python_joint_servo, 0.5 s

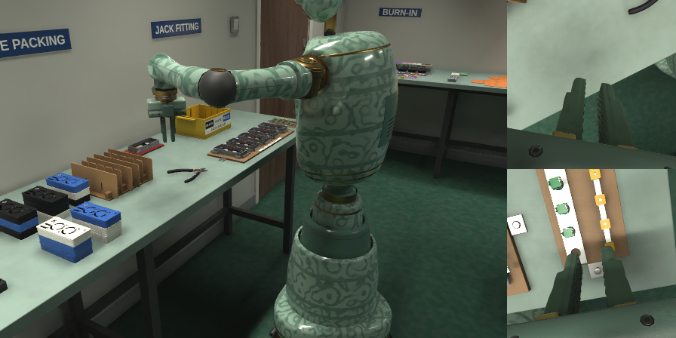R joints 78 97 -92 113 -120 66 4, 379 -504 72, 23 -1 -97, -4 -100 0, 20. L joints 110 75 -99 107 -123 110 -50, 441 410 193, 1 0 -100, -72 -70 -1, 13. Torso joints 302. Base. Camera -357 1397 607, 42 -82 -38, -89 -46 0
right.servo_j([1.365, 1.686, -1.601, 1.968, -2.090, 1.151, 0.071])
right.gripper.move(0.020)
left.servo_j([1.915, 1.317, -1.729, 1.872, -2.140, 1.919, -0.866])
left.gripper.move(0.013)
torso.move(0.302)
base.move(0.000, 0.000, 0.000)

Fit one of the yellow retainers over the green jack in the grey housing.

right.servo_j([1.356, 1.718, -1.613, 1.931, -2.039, 1.068, 0.027])
left.servo_j([1.915, 1.317, -1.730, 1.873, -2.141, 1.920, -0.866])
